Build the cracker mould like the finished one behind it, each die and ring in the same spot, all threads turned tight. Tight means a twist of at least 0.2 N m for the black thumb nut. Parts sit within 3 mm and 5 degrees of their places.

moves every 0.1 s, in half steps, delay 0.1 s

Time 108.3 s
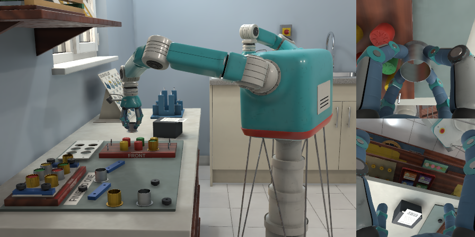C512 R581550725500600499448500414126t500427623i572500623m500572623r428500623e632514775 L455589649500600500432499574031t500522623i522500622m500477623r477500622e484510587

L538504454
L524506471
L512504487
hold
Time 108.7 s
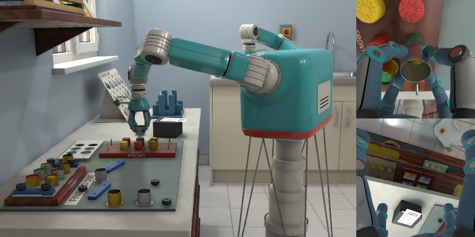C512 R581550725500600499448500414126t500427623i572500623m500572623r428500623e632514775 L461590642500600500432500574031t500522623i522500622m500477622r477500622e484508580

Li482500492m500517493r517500493
hold
L500498500
L496504499
L496512498
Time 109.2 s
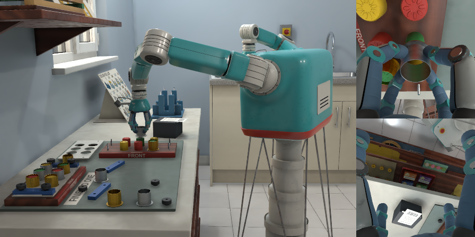C512 R581550726500600500448500414126t500427623i572500623m500572623r428500623e632513775 L460591642500600500432500574032t500522623i522500622m500477622r477500622e484508580

L498522498
L500530500
L500532500
L500528498
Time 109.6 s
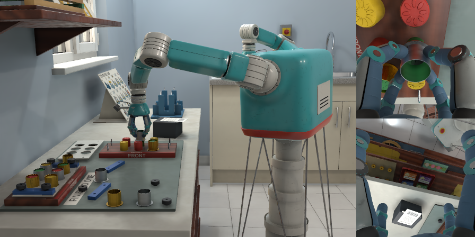C512 R581550726500600500448500414126t500427623i572500623m500572623r428500623e632513775 L460596642500600500432500574032t500522623i522500622m500477622r477500622e483512581

L502522498
L502514500
hold
hold
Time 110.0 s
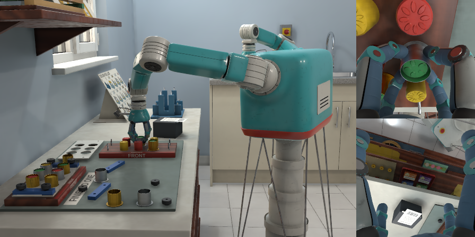C512 R581550726500600499448500414126t500427623i572500623m500572623r428500623e632513775 L460601642500600500432500574031t500522623i522500622m500477622r477500622e482514582

Lt500489496i484500494m500515494r515500494
Lt500495499i493500498m500507498r507500498
Lt500501500i501500500m500499500r499500500
Lt500502500i502500500m500498500r498500500
Lt500503500i503500500m500497500r497500500
Lt500504500i503500500m500497500r497500500
Lt500507500i507500500m500494500r493500500
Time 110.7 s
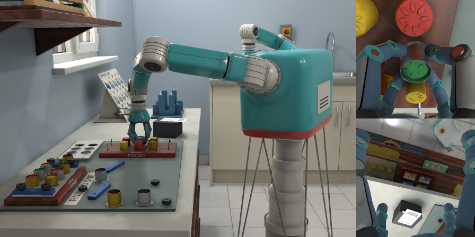C512 R581550726500600499448500414126t500427623i572500623m500572623r428500623e632514775 L460601642500600500432500574038t500525623i525500623m500474623r474500623e482514582

Li507500500r495500500
Lt500505500
Lt500502500
Lr499500500
L502480498
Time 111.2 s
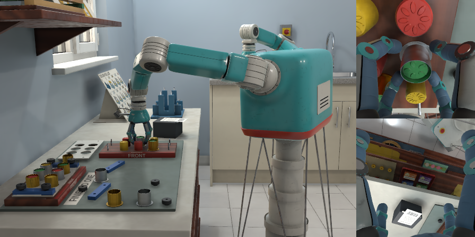C512 R581550726500600499448500414126t500427623i572500623m500572623r428500623e632513775 L460601642500600500432500574050t500532623i532500623m500469623r469500623e482514582

L501458496
L493446473
L486444438e511466443
L478460404e516470421
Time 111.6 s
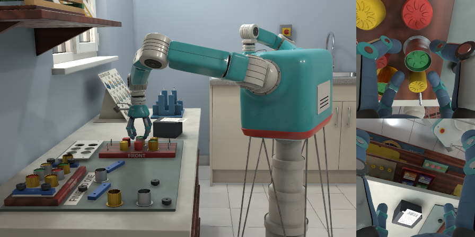C512 R581550726500600499448500414126t500427623i572500623m500572623r428500623e632513775 L459593638500600500432500574050t500532623i532500623m500469623r468500623e484508575

L472480388
L469494379
L469498377
L470498375
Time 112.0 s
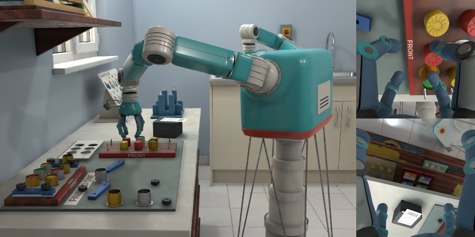C512 R581550726500600499448500414126t500427623i572500623m500572623r428500623e632513775 L453589614500600500432500574050t500532623i532500623m500468623r468500623e489507555

L471498377
L471498379
L469498379
L469498379e530502451
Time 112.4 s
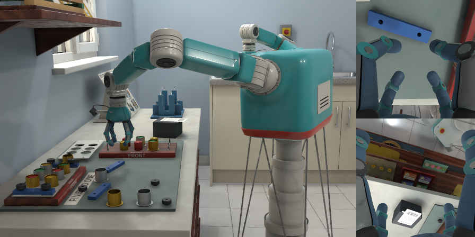C512 R581550725500600499448500414126t500427623i572500623m500572623r428500623e632513775 L446590587500600500432500574050t500532623i532500623m500468623r468500623e496509540

L471498379
L474500392
L477506408
L484514435
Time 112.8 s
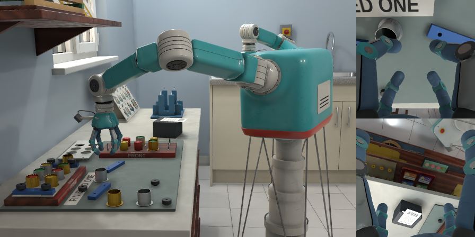C512 R581550725500600500448500414126t500427623i572500623m500572623r428500623e632513775 L439590561500600500432500574050t500532623i532500623m500468623r468500623e500510533

L492522465
L498518486
L499506496
hold
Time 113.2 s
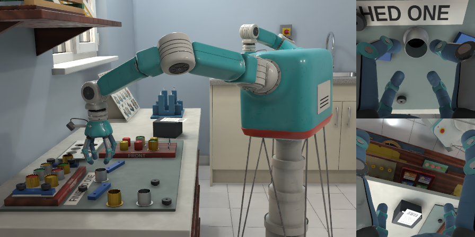C512 R581550725500600499448500414126t500427623i572500623m500572623r428500623e632513775 L438594556500600500432500574050t500532623i532500623m500468623r468500623e500512532

hold
L502516502
L501536504
L502542502
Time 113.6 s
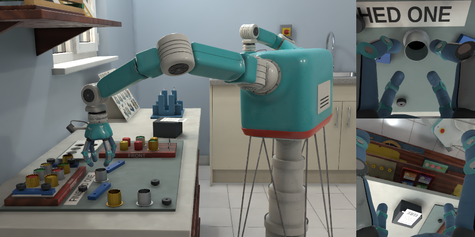C512 R581550725500600500448500414126t500427623i572500623m500572623r428500623e632513775 L438599556501600500432500574050t500532623i532500623m500468623r468500623e499513533

L502538500
L502528500
L500520500
hold
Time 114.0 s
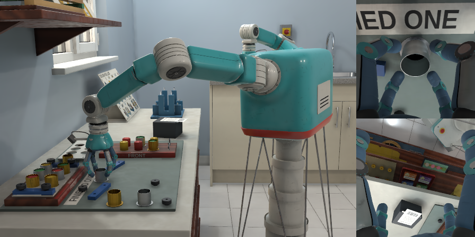C512 R581550725500600499448500414126t500427623i572500623m500572623r428500623e632513775 L438605556501600500432500574050t500532623i532500623m500468623r468500623e497515535

L500500500
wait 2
Lt500495500i495500500m500507500r508500500
Lm500509500r510500500
Lt500495500m500504500r504500500
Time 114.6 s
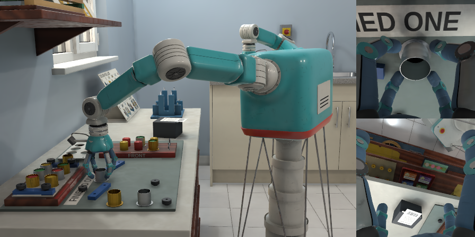C512 R581550725500600500448500414126t500427623i572500623m500572623r428500623e632513775 L438605557500600500432500574045t500530623i530500623m500471623r471500623e497516535

Lt500495500i495500500m500504500r504500500
Lt500495500i495500500m500503500r503500500
Lt500498500i498500500m500501500r501500500
Lt500495498i493500498m500507498r507500498
Lt500490496i485500494m500514494r514500494
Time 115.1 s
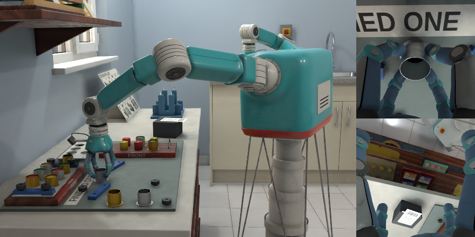C512 R581550725500600500448500414126t500427623i572500623m500572623r428500623e632513775 L438605557500600500432500574034t500524623i525500623m500476623r477500623e497516535

Lt500486494i480500491m500520491r519500491
Lt500487494m500518491
L502496500m500518492r517500492
L502492500
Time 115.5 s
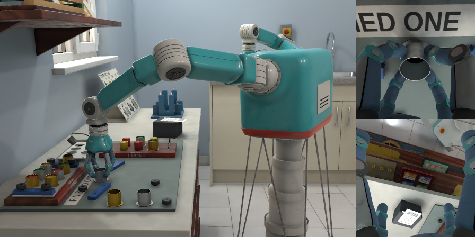C512 R581550725500600500448500414126t500427623i572500623m500572623r428500623e632513775 L438605557500600500432500574032t500523623i524500623m500477622r478500622e497516535

L500480498
L500464498
L505442511
L512422534e515468494
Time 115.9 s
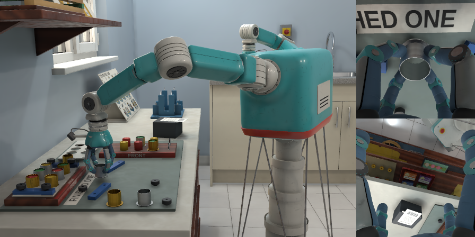C512 R581550725500600500448500414126t500427623i572500623m500572623r428500623e632513775 L439596558500600500432500574032t500523623i524500623m500477622r478500622e499513533

L522428565e508470503
L532458597e494478517
L536484615
L537494622
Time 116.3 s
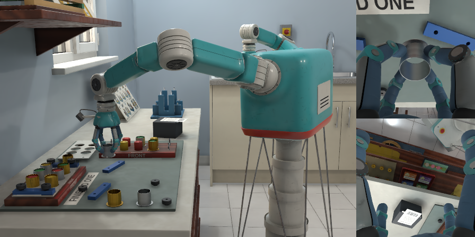C512 R581550725500600500448500414126t500427623i572500623m500572623r428500623e632513775 L445589580500600500432500574032t500523623i524500623m500477622r478500622e498508537

L539498622
L539498622
L537496622e467490570
L537496620e470486579
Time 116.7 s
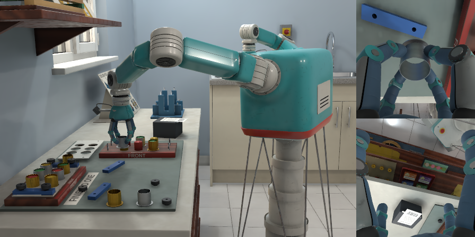C512 R581550725500600500448500414126t500427623i572500623m500572623r428500623e632513775 L452589603500600500432500574032t500523623i524500623m500477622r478500622e491507549

L536498612
L532500597
L525502574
L516506550
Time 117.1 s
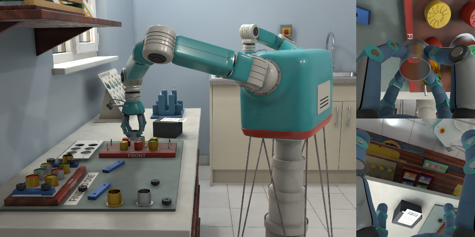C512 R581550726500600500448500414126t500427623i572500623m500572623r428500623e632513775 L459589624500600500432500574032t500523623i524500623m500477622r478500622e486506564

L511506528
L505502511
hold
hold
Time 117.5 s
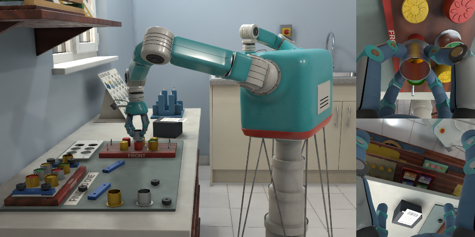C512 R581550725500600500448500414126t500427623i572500623m500572623r428500623e632514775 L460591628500600500432500574032t500523623i524500623m500477622r478500622e485506568

L502512500
L504530501
L504538499
L502536498
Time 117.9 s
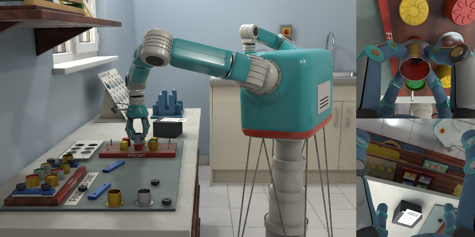C512 R581550726500600499448500414126t500427623i572500623m500572623r428500623e632514775 L460596628500600500433500574032t500523623i524500623m500477622r478500622e484509569

L502526498
L502518500
L500508500
hold
